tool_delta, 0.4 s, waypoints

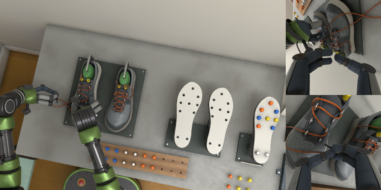R -228 1365 136, 25 87 43, 83 -42 36, 0, tips 0 -5 129, 12 5 131, -12 4 130. L -367 1282 177, 81 57 11, -52 62 59, 4, tips 0 11 130, 12 -10 131, -12 -9 131. Base. Camera 1452, -1 99 13, 100 1 0

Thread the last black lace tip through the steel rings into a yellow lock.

R500499505500500500500t500501499i500498498m500498499 L500500500501500500500t500500500i500500500m500500500 B500500500
